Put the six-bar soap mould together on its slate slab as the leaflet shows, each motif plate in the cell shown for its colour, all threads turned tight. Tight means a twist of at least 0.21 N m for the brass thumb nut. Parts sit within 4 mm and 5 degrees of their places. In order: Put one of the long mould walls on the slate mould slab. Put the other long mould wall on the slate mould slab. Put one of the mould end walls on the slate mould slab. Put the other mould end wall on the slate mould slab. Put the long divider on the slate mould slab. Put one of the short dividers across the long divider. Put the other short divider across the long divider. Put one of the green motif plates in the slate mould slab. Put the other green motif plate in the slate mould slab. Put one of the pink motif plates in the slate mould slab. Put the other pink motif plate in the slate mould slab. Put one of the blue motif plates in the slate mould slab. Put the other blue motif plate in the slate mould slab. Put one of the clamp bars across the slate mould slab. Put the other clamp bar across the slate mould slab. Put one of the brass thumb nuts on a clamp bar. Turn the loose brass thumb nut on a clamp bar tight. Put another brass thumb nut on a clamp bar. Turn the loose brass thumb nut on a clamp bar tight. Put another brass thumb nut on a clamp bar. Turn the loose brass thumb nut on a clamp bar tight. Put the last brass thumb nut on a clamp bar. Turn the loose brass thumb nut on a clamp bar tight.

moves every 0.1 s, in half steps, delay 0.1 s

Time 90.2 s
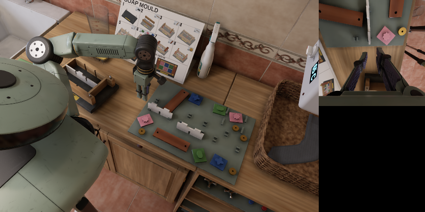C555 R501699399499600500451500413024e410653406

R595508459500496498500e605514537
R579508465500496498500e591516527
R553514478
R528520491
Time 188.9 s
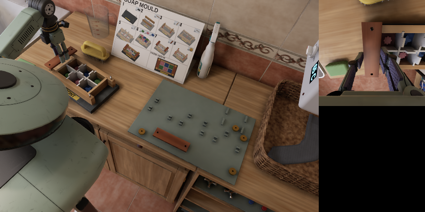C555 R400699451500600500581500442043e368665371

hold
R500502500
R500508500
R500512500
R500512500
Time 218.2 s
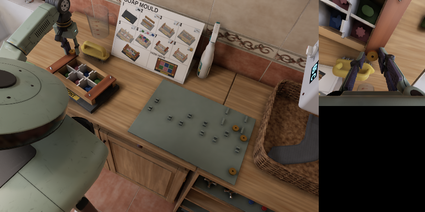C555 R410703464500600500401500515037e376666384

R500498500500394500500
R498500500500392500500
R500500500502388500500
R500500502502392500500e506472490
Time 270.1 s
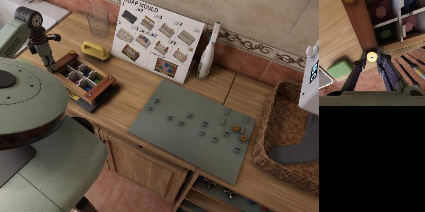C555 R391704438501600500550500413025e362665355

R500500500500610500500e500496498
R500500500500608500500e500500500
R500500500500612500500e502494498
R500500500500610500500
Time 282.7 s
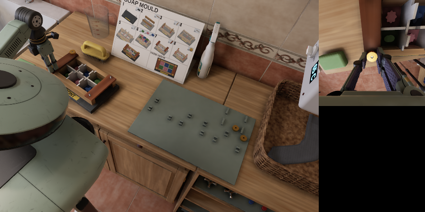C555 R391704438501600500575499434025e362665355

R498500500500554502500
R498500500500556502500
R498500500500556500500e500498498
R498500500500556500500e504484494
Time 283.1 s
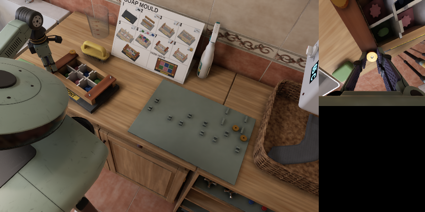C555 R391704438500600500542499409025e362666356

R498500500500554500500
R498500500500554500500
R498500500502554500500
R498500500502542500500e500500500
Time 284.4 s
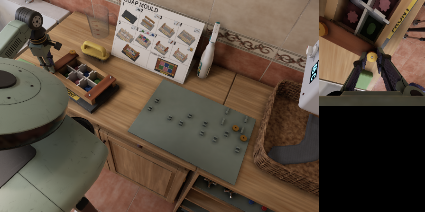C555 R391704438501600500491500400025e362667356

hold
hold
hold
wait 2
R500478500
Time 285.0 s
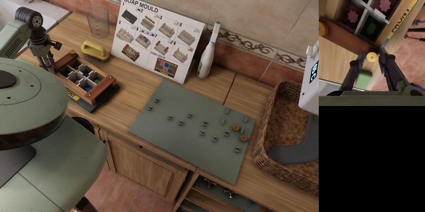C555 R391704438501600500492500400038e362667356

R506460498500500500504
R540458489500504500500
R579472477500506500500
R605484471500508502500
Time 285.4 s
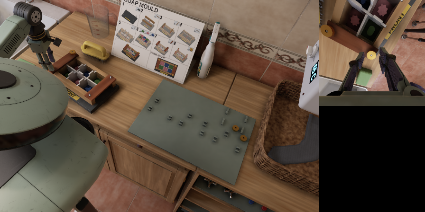C555 R392699437501600500492500400040e363663356

R615496466500510500500
R623500464500510498500
R623502464498510498500
R623500464498510498500e526486549
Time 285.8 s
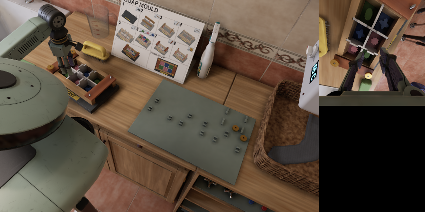C555 R419696430500600500484500401042e366659360

R621500466500510498500e530496563
R623502466500510498500e536494569
R623502464500510498500e545498577
R625502464500510498500e555502586
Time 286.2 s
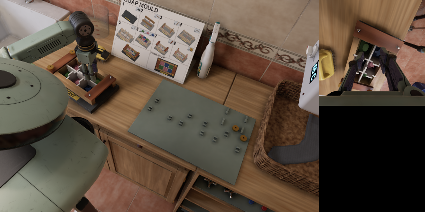C555 R445696422500600500477500403042e373656373

R623504466500510498500e565496584
R625504464500510498500e579502589
R625504464500510500500e589496583
R621506466498510498500e594480565
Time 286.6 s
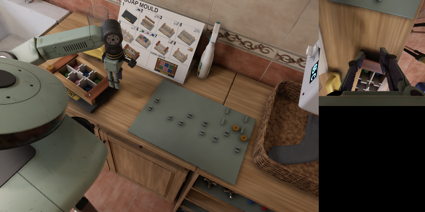C555 R472696414500600500469500405042e387656391

R621506466500510498500e602488565
R621506466500510498500e610506568
R621508466500510498500e618506558
R621508466500510498500e624514552
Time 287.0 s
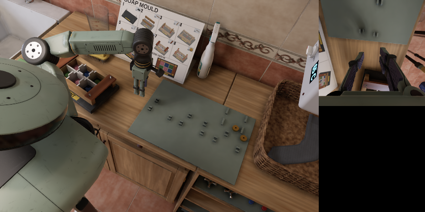C555 R499698406499600500462500407042e410654406

R621506466500512498500e625512538
R625508466500512498500e627500522
R623508466502510498500
R623508466502510498500
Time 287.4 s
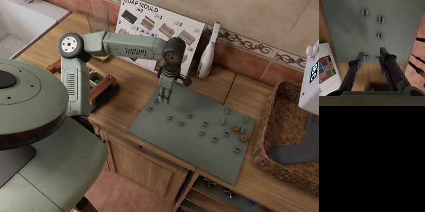C555 R525699399499600499455499411042e438654414

R625508466500510498500
R623508466500510498500
R623510466502510498500
R621516468502510498500
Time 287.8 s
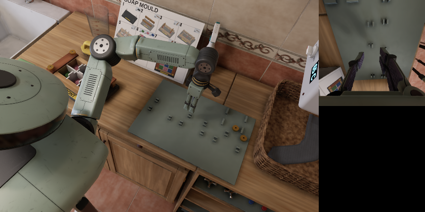C555 R552701390499600499448499415042e466654412

R619522468500510496500
R621528468500510496500
R619530470502510498500
R609530472502510498500
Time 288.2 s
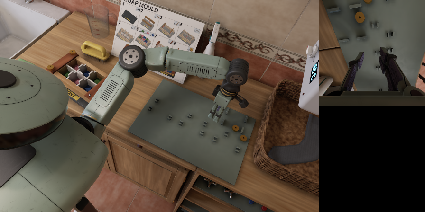C555 R578705383499600499442499419042e491658403

R593528477502508496500
R564528486
R536528493502502498500
R516520501
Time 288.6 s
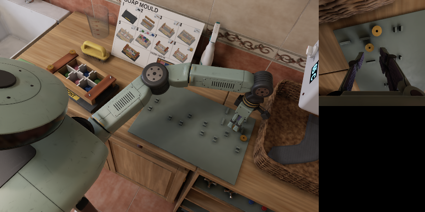C555 R597711377499600500437499422042e509664390

R506514502
hold
R500504502
hold
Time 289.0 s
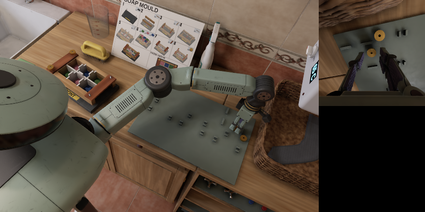C555 R599715377500600500437500422042e511666389

hold
hold
R500512500500502500500
R500524502
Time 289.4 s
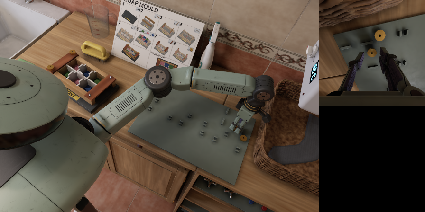C555 R599715377500600500437500422042e511666389

R500526502
R500520500
R500514500
R500510500
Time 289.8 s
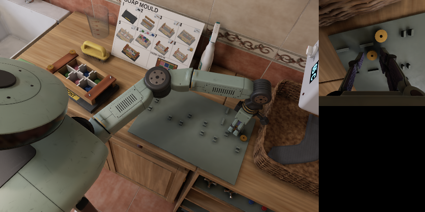C555 R599720377500600500436500423042e511668390

hold
hold
R500500500500500500460
R500500500500500500460
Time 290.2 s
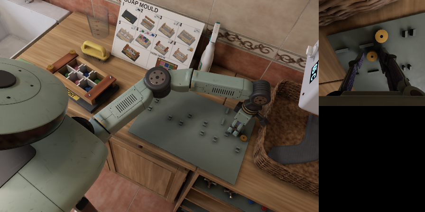C555 R599721377500600500436500423042e511669390

R500500500500500500460
R500500500500500500461
hold
hold
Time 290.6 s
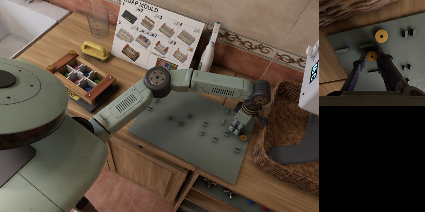C555 R599721377500600500436500423026e511669390

hold
hold
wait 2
R496480500
R488460502500496500500
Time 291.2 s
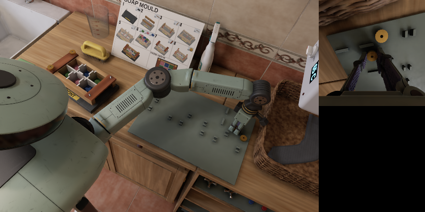C555 R599721377500600500436500423025e511669390

R464448507500478500500
R438450510500456500500
R414456515498438500500
R400462515498428500500
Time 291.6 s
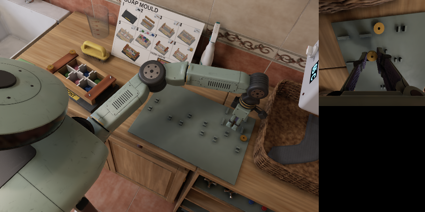C555 R592711378500600501450501413025e504663395

R394470515498424502500e408478553
R394474515498424502500e409486547
R393478517498424502500e409496545
R393480517498424502500e407494537
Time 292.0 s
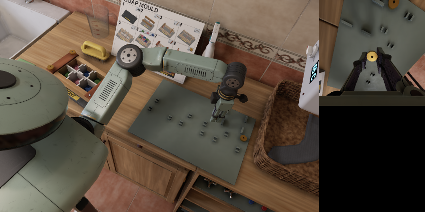C555 R570704382501600500503500400025e483656406

R394486515498424502500e403496531
R392488515498424504500e405504527
R391490518498424504500e399496517
R393494517498424502500e392488507
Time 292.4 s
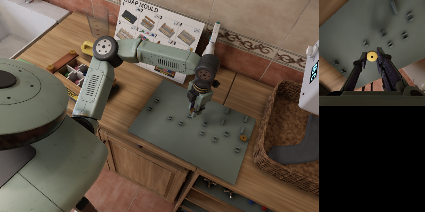C555 R547701385501600500556500417025e462656414

R390494516500422502500e394506509
R391494518500422502500e392508501
R391496520498424502500
R391494518498424502500
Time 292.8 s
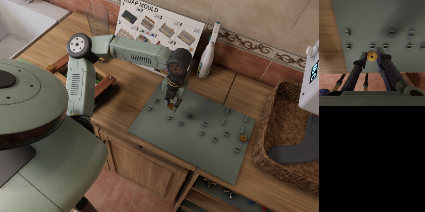C555 R524700389501600501592499461025e438656415

R392492515498424502500
R392494515498424502500
R392496515500424502500e384492442
R391494518500422502500
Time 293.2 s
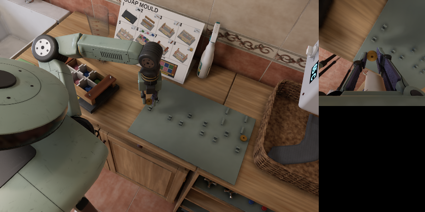C555 R500698392501600500599499516025e412652406

R393494517498426502500e396508429
R391494518498424502500e400518425
R390494516498422502500e405516415
R391494518500422502500
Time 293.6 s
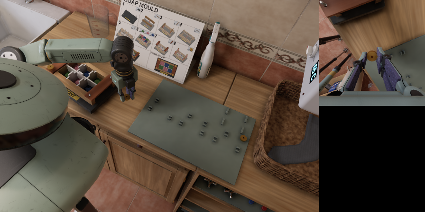C555 R477697396500600500575500567025e388654391

R393494517500424502500
R392494515500426500500
R402496515500432500500
R420498513500444502500
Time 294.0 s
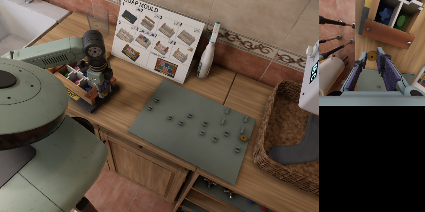C555 R453696400501600500526500597025e371656368

R444506510500462502500
R468514505500482502500
R486516502
R496512502500498500500e496510502
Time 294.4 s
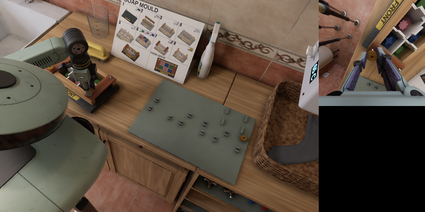C555 R440697402500600500497500600025e365657356

R500506500
hold
R500500500
hold
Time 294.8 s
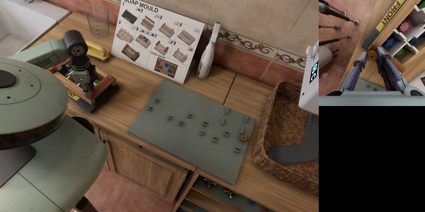C555 R440699402500600500496500600025e365658356

hold
R500502500
R500508500
R502510502
R502510502
R500512500
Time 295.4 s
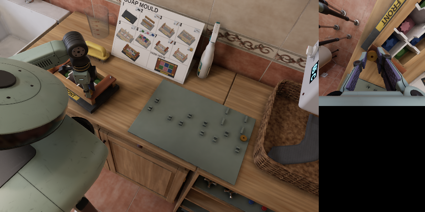C555 R440701402500600500496500600025e365659356

R500512498
R500508498
R500504500
hold
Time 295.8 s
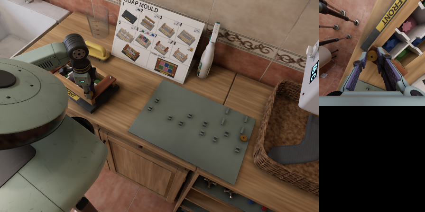C555 R440703402500600500496500600025e364660356

hold
R500502500500544500500e498512508
R498502500500590500500e495528518
R498502500500606500500e495530518
R498502500500606500500e500518514
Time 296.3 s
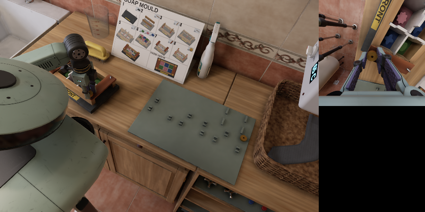C555 R440703402500600500518500598025e364662358

R498502500500606500500e502502502
R498502500500610500500e500498498
R498502500500608500500e502496498
R500502500500606500500e502498500
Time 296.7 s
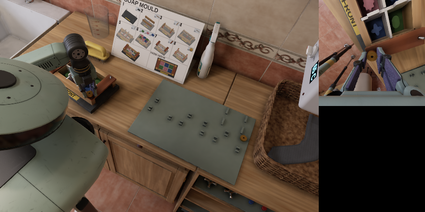C555 R440703402500600500589500547025e364664359

R500502500500608500500e500506504
R500502500500608500500e500508506
R500502500500608500500e500502502
R500502500500608500500e502492496
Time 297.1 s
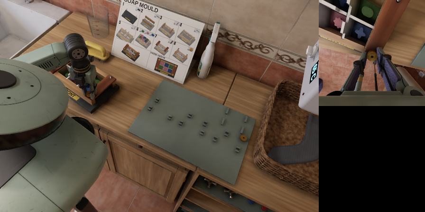C555 R440703402500600500595500470025e364665360

R500502500500608500500e502494496
R500502500500608500500e500504502
R500502500500608500500e498508506
R500502500500608500500e500502502
